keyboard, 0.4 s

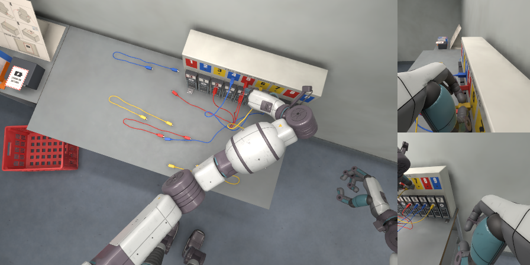R 495 1022 -27, -57 80 18, 38 7 92, 13, tips 24 35 133, 26 82 135, 9 54 92. L 218 1034 320, 7 85 53, 99 2 -15, 1, tips 23 -40 133, 28 -67 136, 9 -55 79. Base. Camera 1286, -1 99 15, 100 1 0

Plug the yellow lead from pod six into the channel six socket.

L> f1 i3 e1 l1 x1 thumb 3 -13 -8 index 3 10 -10
